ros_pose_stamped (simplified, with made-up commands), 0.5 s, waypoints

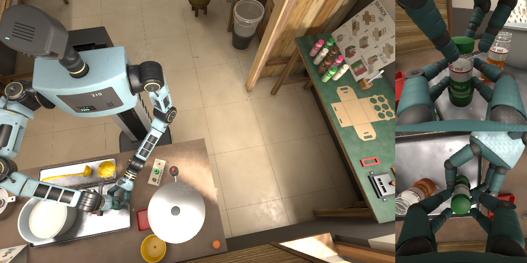R 475 -75 125, 0 0 -100, 8 100 0, 31, tips 18 -23 131, 19 24 131, -19 23 131, -19 -24 131. L 472 -72 72, 79 -60 -12, -60 -80 0, 32, tips 19 24 130, 19 -25 131, -19 -25 131, -19 24 130. Base. Camera 592 319 1192, -35 7 -93, 19 98 0
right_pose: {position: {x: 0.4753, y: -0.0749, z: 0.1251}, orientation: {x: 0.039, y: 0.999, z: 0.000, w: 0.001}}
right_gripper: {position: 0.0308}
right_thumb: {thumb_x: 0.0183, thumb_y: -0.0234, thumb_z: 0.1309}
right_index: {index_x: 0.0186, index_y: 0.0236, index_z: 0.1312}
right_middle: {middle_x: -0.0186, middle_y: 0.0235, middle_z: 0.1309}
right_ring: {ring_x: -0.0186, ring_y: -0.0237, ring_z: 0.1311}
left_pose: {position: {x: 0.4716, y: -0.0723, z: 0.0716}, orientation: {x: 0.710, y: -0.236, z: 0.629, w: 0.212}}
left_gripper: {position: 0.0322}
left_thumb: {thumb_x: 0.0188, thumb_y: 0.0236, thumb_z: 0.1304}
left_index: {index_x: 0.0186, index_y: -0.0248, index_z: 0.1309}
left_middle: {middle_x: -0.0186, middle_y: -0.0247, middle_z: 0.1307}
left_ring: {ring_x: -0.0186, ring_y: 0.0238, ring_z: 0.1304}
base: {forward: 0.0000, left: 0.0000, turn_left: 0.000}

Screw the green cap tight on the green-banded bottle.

right_pose: {position: {x: 0.4760, y: -0.0739, z: 0.1259}, orientation: {x: -0.149, y: 0.989, z: 0.000, w: 0.000}}
right_gripper: {position: 0.0291}
right_thumb: {thumb_x: 0.0183, thumb_y: -0.0223, thumb_z: 0.1310}
right_index: {index_x: 0.0186, index_y: 0.0234, index_z: 0.1310}
right_middle: {middle_x: -0.0186, middle_y: 0.0224, middle_z: 0.1311}
right_ring: {ring_x: -0.0186, ring_y: -0.0235, ring_z: 0.1308}
left_pose: {position: {x: 0.4718, y: -0.0723, z: 0.0713}, orientation: {x: 0.710, y: -0.235, z: 0.629, w: 0.212}}
left_gripper: {position: 0.0175}
left_thumb: {thumb_x: 0.0187, thumb_y: 0.0077, thumb_z: 0.1250}
left_index: {index_x: 0.0186, index_y: 0.0009, index_z: 0.1213}
left_middle: {middle_x: -0.0186, middle_y: -0.0001, middle_z: 0.1211}
left_ring: {ring_x: -0.0186, ring_y: -0.0009, ring_z: 0.1209}
